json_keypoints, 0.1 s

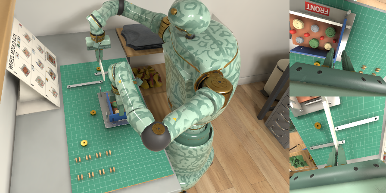R 479 -233 130, 0 0 -100, 100 0 0, 5. L 446 90 83, 0 0 -100, 0 100 0, 24. Base. Camera 598 775 867, -25 -67 -70, -95 29 6
{"right": {"points": [478.7, -233.2, 250.2, 466.5, -233.3, 130.2, 491.5, -233.4, 130.2]}, "left": {"points": [445.8, 89.4, 203.5, 445.9, 111.9, 83.5, 446.0, 67.8, 83.4]}, "base": [0.0, 0.0, 0.000]}

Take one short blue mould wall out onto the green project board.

{"right": {"points": [478.6, -233.1, 250.5, 468.9, -233.1, 130.4, 488.9, -233.2, 130.5]}, "left": {"points": [445.7, 88.5, 197.9, 446.0, 111.0, 78.0, 446.0, 66.9, 77.8]}}
